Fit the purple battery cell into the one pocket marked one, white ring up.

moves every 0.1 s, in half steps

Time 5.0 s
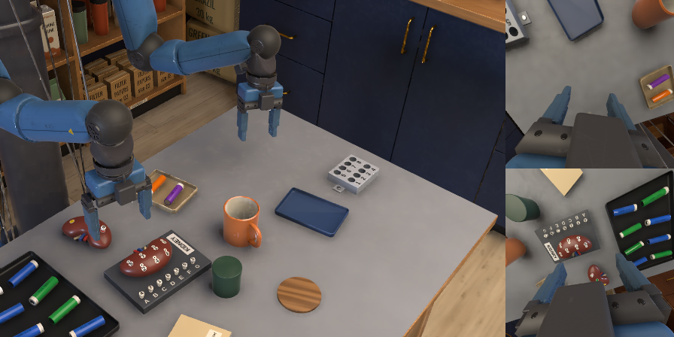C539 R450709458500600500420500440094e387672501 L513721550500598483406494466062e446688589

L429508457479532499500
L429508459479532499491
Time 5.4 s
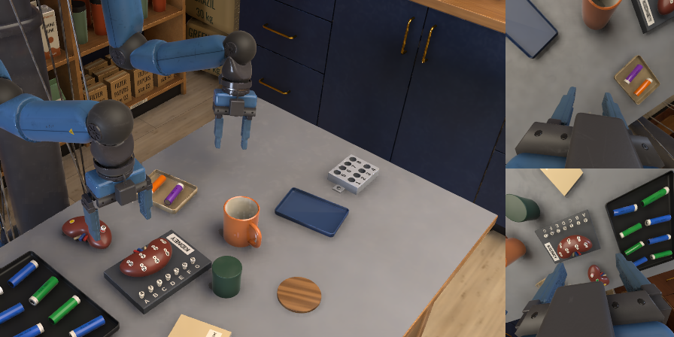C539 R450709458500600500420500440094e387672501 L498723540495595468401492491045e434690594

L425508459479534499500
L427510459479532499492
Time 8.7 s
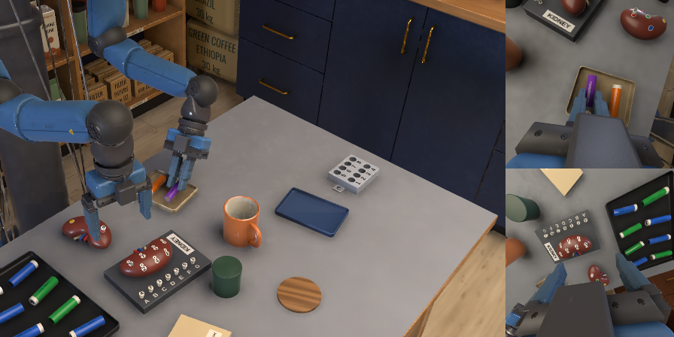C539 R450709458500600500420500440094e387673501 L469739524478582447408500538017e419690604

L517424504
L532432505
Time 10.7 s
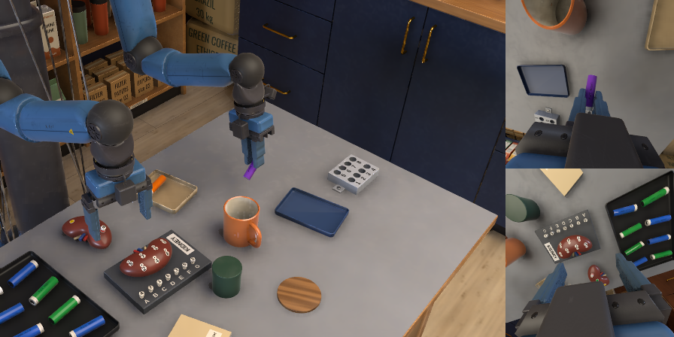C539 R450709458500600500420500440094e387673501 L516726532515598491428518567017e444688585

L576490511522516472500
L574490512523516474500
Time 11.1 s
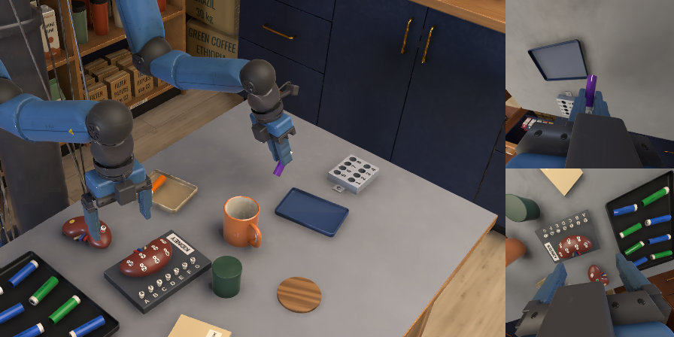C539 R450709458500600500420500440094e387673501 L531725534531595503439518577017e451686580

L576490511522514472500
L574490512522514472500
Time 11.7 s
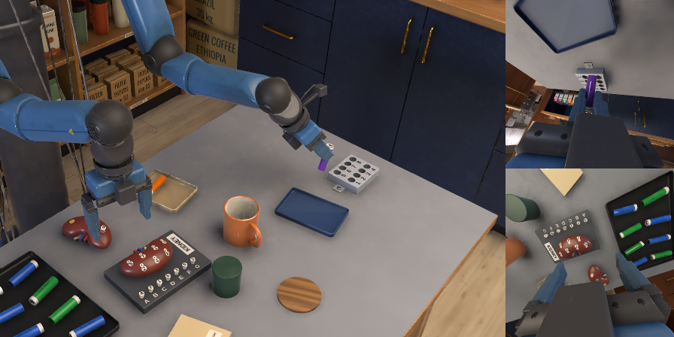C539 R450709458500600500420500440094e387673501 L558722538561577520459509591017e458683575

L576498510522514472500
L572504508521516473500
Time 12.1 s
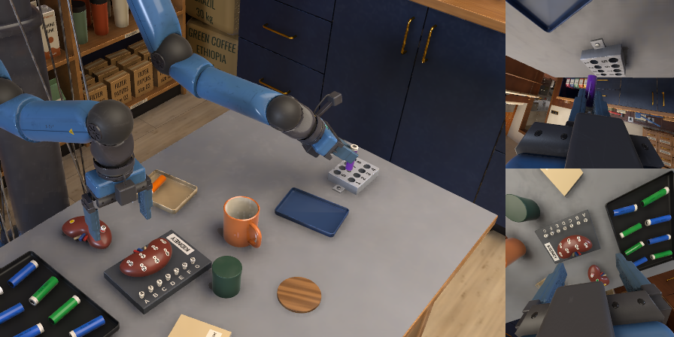C539 R450709458500600500420500440094e387673501 L573723540576560524469501595017e463680572

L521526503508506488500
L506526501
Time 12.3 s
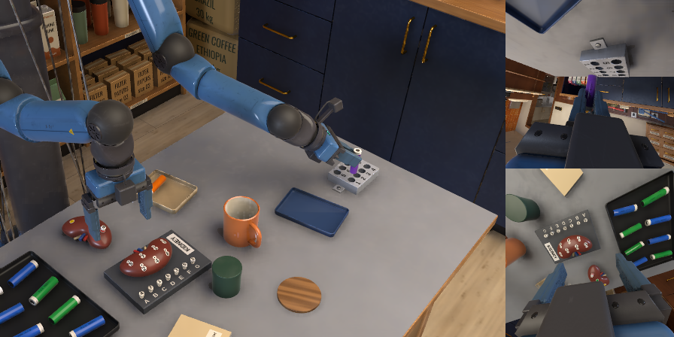C539 R450709458500600500420500440094e387673501 L574726540578557524471500596017e464679572

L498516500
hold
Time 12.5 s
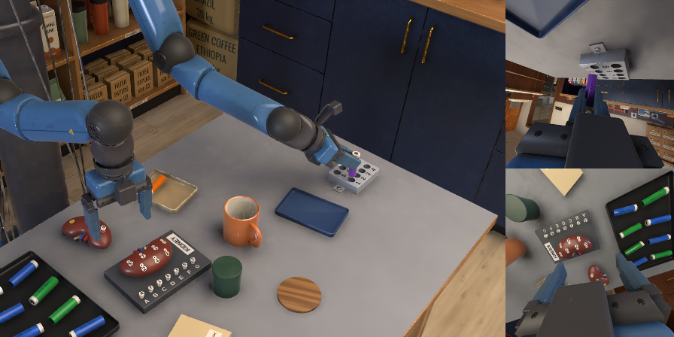C539 R450709458500600500420500440094e387673501 L574728540578557524471500596017e464679571

L498500500
hold
L500500500
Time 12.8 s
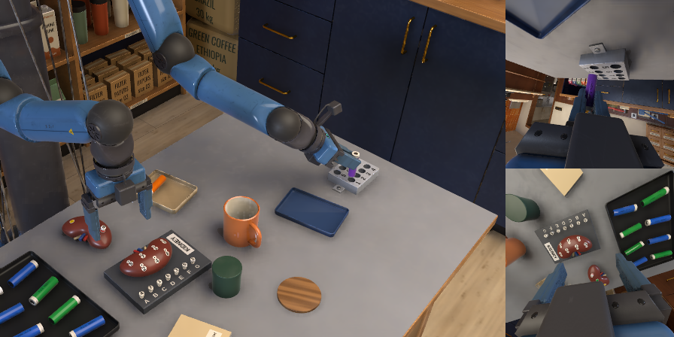C539 R450709458500600500420500440094e387672501 L574728540578557524471500596017e464679572

L502506502
L505514503
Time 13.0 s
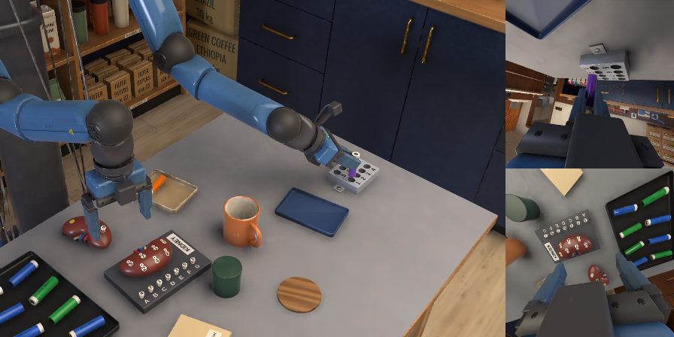C539 R450709458500600500420500440094e387672501 L574728540578557524471500596017e464679571

L503516503
L500512502
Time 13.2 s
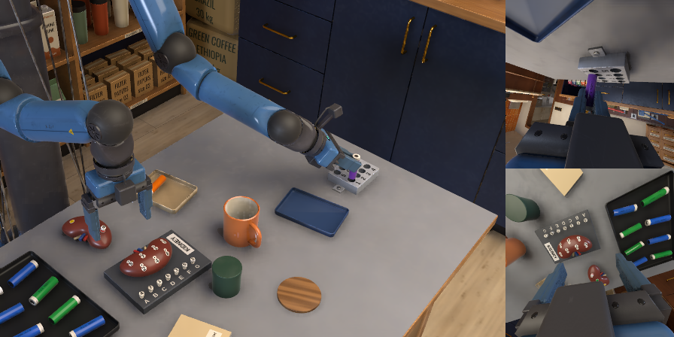C539 R450709458500600500420500440094e387672501 L575730540578558524471500596017e465679571

L498510500
L498510500
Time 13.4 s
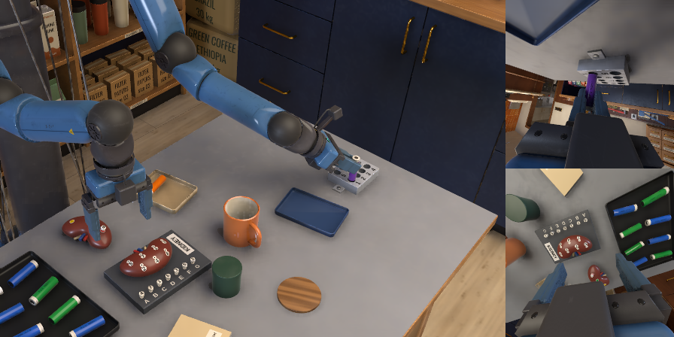C539 R450709458500600500420500440094e387672501 L575731540578558524471500596017e465679571

L500510500
L500508500
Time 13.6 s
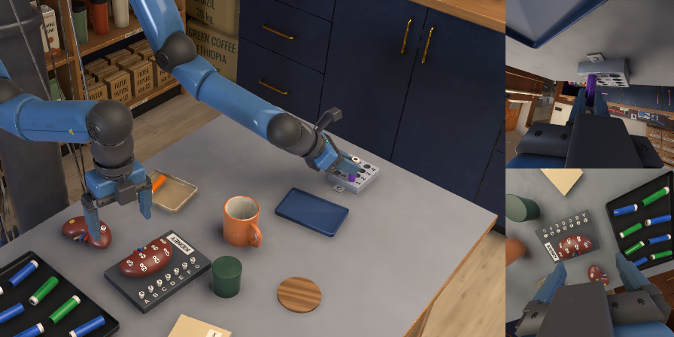C539 R450709458500600500420500440094e387672501 L575733540578557524471500596017e465679571

L500506500
hold
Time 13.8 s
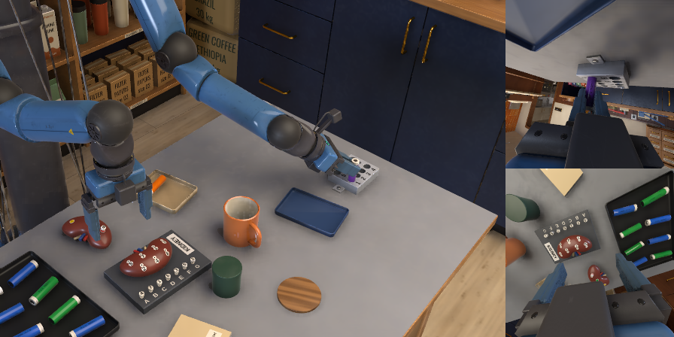C539 R450709458500600500420500440094e387672501 L575733540578558524471500596017e466678571

hold
hold
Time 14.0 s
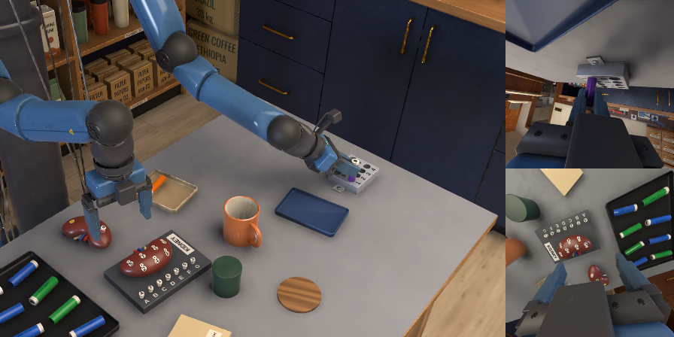C539 R450709458500600500420500440094e387672501 L575733540578558524471500596017e466678571

L500508500
L500518500
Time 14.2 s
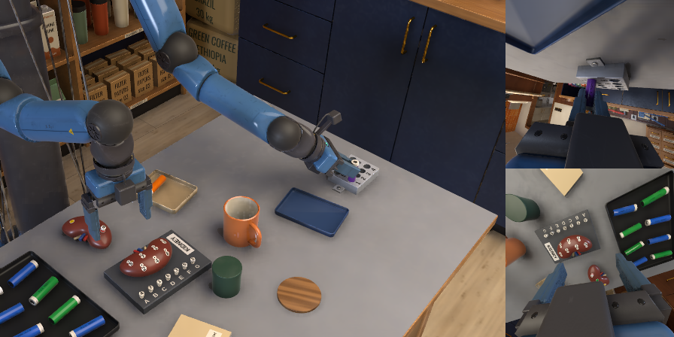C539 R450709458500600500420500440094e387672501 L575735540578558524471500596017e466678570

L500520500
L500516500
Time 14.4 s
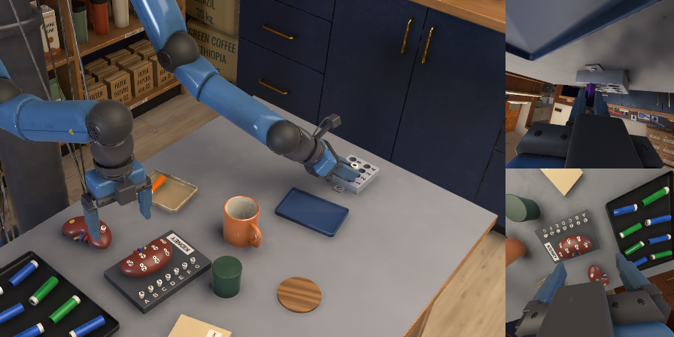C539 R450709458500600500420500440094e387672501 L575737540578557524471500596017e467678570

L500508500
hold
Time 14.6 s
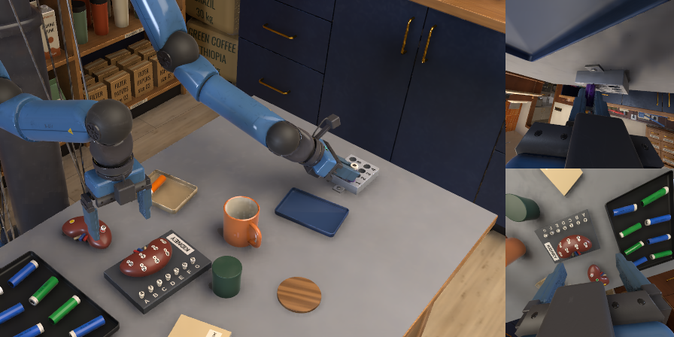C539 R450709458500600500420500440094e387672501 L575737540579557524471500596017e467677570

hold
hold
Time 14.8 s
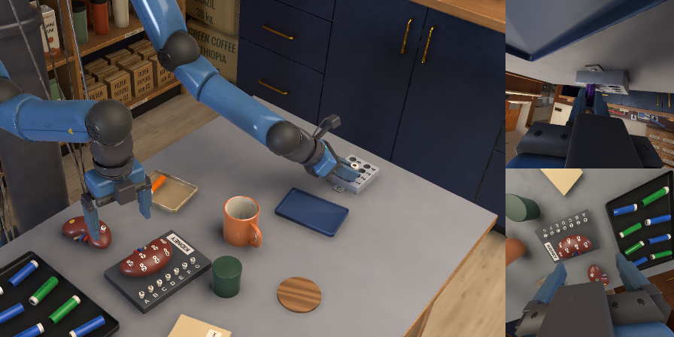C539 R450709458500600500420500440094e387672501 L575737540579557524471500596017e467677570

L500508500500502502525
hold
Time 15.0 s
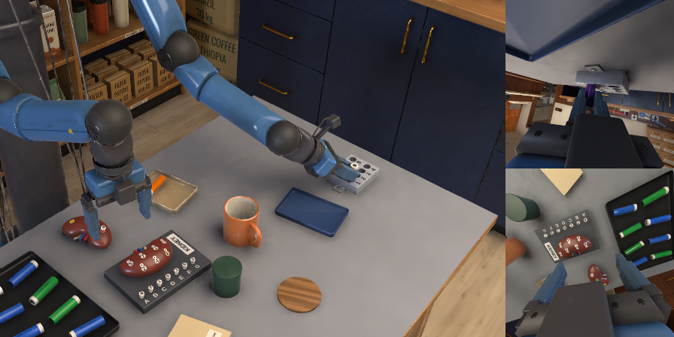C539 R450709458500600500420500440094e387672501 L575737540579557524471500596017e467677570

hold
hold
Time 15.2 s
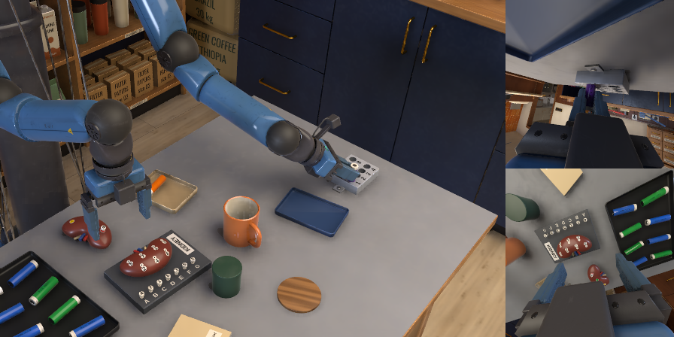C539 R450709458500600500420500440094e387672501 L575737540579557523472500596017e467677570

hold
hold
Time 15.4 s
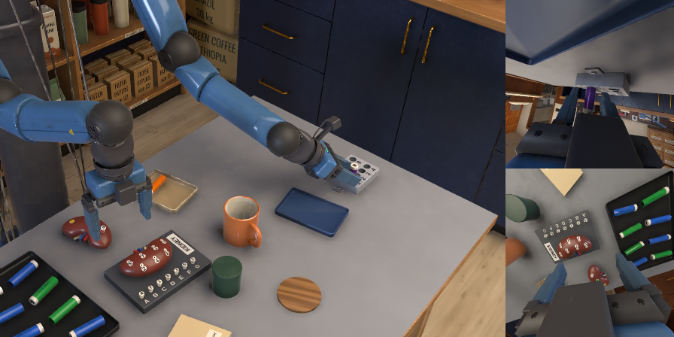C539 R451709458500600500420500440094e387673501 L575738540578558523472500596042e467677570

hold
hold
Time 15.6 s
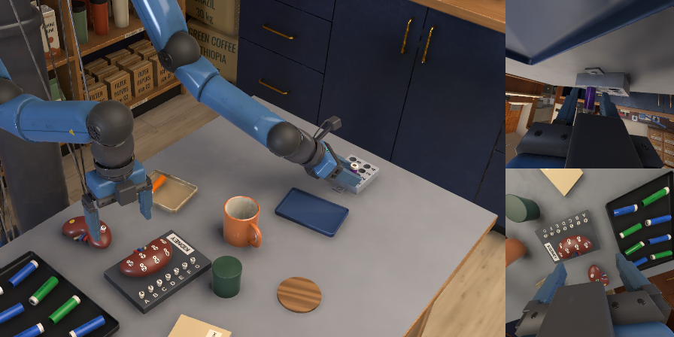C539 R450709458500600500420500440094e387673501 L575738540578558523472500596042e467677570

L492488500500500498540
L483472496500500500540
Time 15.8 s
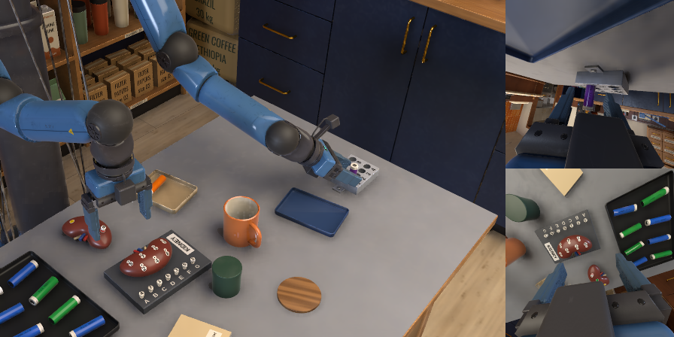C539 R450709458500600500420500440094e387672501 L574736540579557523472500596063e466678570

L469452491500500500538
L452432486
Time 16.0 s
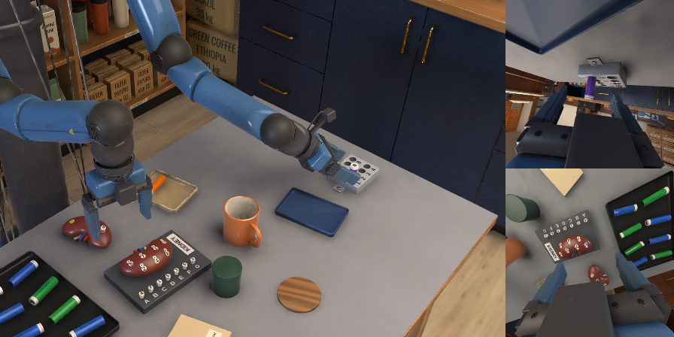C539 R451709458500600500420500440094e387672501 L570730539578558523472500596082e462680572

L446426486
L452432486
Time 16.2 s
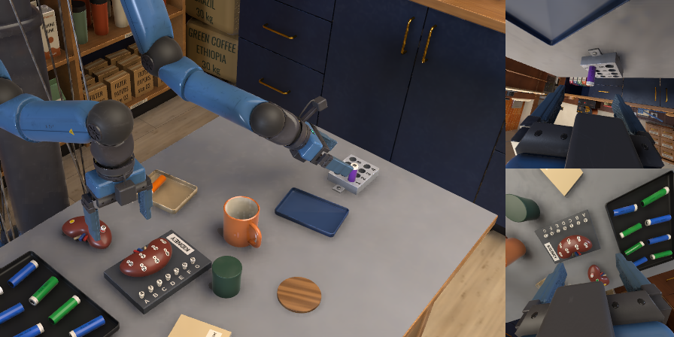C539 R450709458500600500420500440094e387672501 L564722537579557523472500596094e457683574

L467452491
hold
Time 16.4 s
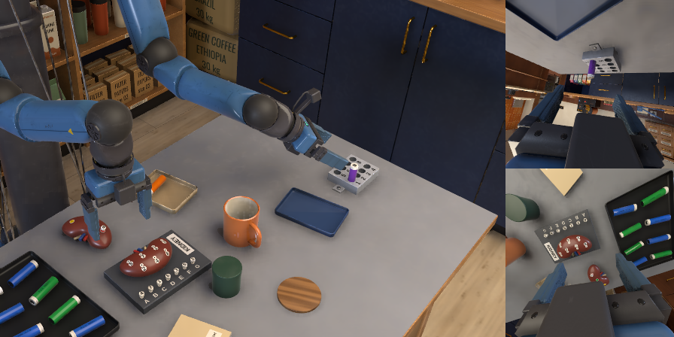C539 R450709458500600500420500440094e387672501 L561718536579557523472500596094e454684575

hold
L502500500
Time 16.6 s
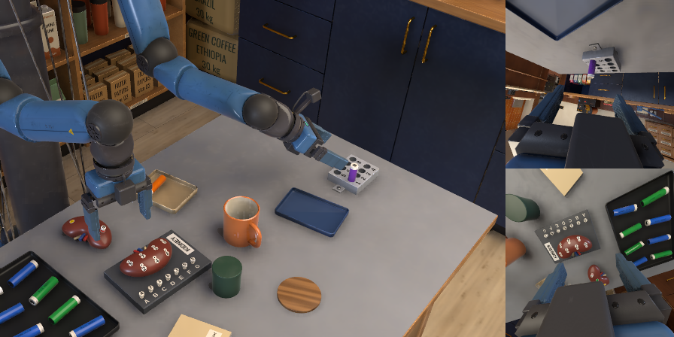C539 R450709458500600500420500440094e387672501 L561718536579557523472500596094e454684575

hold
hold
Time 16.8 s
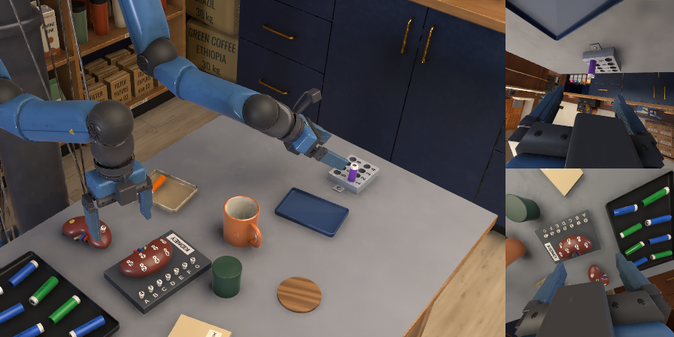C539 R451709458500600500420500440094e387672501 L561718536579557523472500596094e454684575

hold
hold
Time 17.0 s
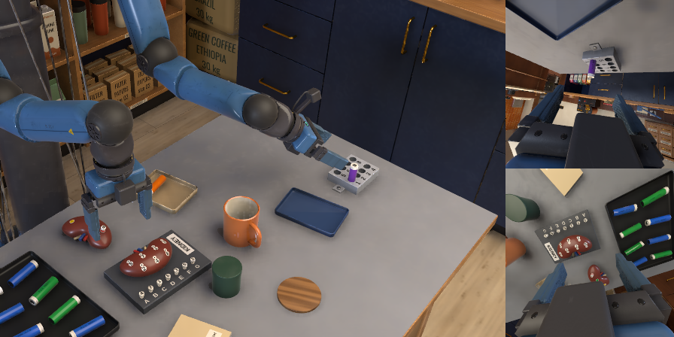C539 R450709458500600500420500440094e387672501 L561718536579557523472500596094e454684575

hold
hold
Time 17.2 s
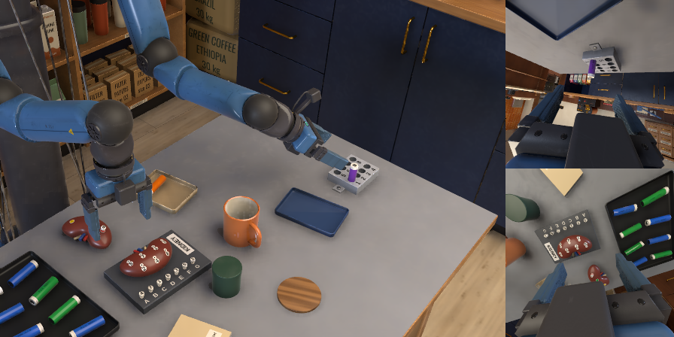C539 R450709458500600500420500440094e387672501 L561718536579557523472500596094e454684575

hold
hold
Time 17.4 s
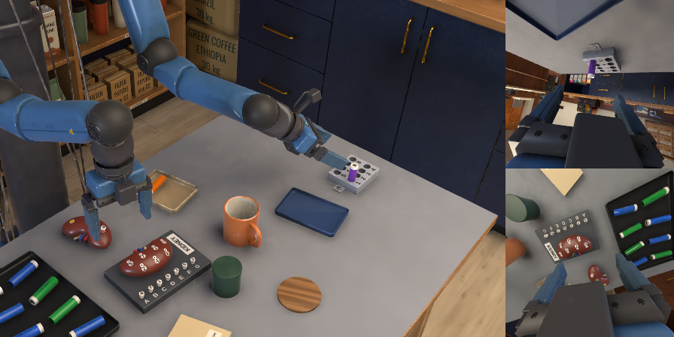C539 R450709458500600500420500440094e387672501 L561718536579557523472500596094e454684575

hold
hold
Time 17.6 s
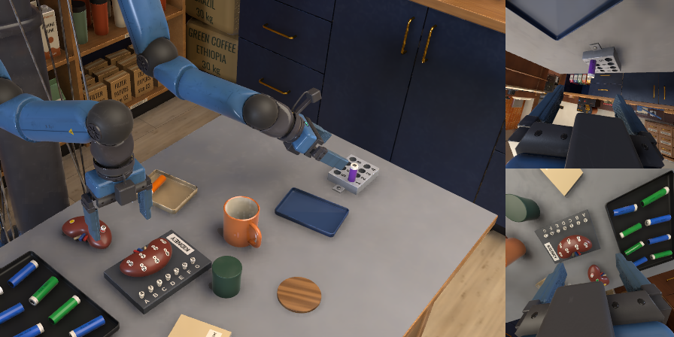C539 R450709458500600500420500440094e387672501 L561718536579557523472500596094e454684575

done
